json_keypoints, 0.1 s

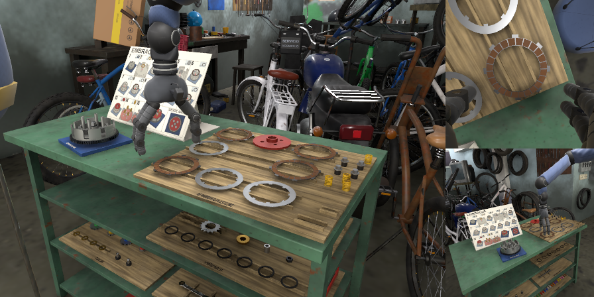R 633 -152 77, 0 1 -100, -68 73 1, 134, tips 0 -79 177, 15 77 178, -15 77 178. Base. Camera -171 -511 403, 90 24 -37, 25 -97 0
{"arm": {"points": [632.9, -153.2, 197.3, 685.2, -208.0, 76.5, 580.7, -95.1, 78.0], "thumb": [0.0, -79.1, 176.8], "index": [15.2, 77.3, 177.8], "middle": [-15.2, 77.1, 178.4]}, "base": [0.0, 0.0, 0.000]}

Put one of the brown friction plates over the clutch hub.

{"arm": {"points": [625.9, -169.0, 182.0, 677.2, -225.1, 61.5, 573.8, -111.4, 62.5], "thumb": [0.0, -79.2, 176.8], "index": [15.2, 77.3, 178.6], "middle": [-15.2, 77.5, 178.4]}}
